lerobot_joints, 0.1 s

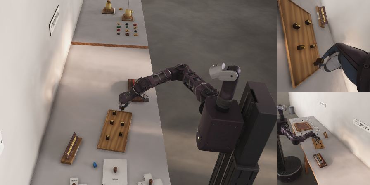R joints 75 71 -81 112 56 -54 13, 520 -285 873, 19 -28 -94, 85 52 2, 6, tips 13 27 104, 13 53 105, 6 37 55, -9 35 49, -18 34 45. Torso joints 578. Base. Camera 427 1104 1983, 1 -81 -58, -99 -7 9
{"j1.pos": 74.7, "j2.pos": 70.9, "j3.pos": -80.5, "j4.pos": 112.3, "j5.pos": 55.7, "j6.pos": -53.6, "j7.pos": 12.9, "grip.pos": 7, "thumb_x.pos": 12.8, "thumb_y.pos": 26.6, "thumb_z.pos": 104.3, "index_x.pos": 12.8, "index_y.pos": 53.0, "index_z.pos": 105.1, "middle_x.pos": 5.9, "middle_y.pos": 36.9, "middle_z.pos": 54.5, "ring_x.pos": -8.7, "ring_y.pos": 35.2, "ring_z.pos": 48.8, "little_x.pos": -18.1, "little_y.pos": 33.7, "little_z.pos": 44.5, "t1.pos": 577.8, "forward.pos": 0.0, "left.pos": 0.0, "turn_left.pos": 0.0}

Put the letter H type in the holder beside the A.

{"j1.pos": 72.7, "j2.pos": 77.4, "j3.pos": -79.0, "j4.pos": 108.2, "j5.pos": 60.3, "j6.pos": -49.4, "j7.pos": 6.8, "grip.pos": 0, "thumb_x.pos": 12.7, "thumb_y.pos": 33.4, "thumb_z.pos": 102.7, "index_x.pos": 13.7, "index_y.pos": 46.5, "index_z.pos": 103.4, "middle_x.pos": 5.8, "middle_y.pos": 36.9, "middle_z.pos": 54.9, "ring_x.pos": -8.9, "ring_y.pos": 35.3, "ring_z.pos": 48.5, "little_x.pos": -17.8, "little_y.pos": 33.8, "little_z.pos": 44.5, "t1.pos": 579.0, "forward.pos": 0.0, "left.pos": 0.1, "turn_left.pos": 0.0}
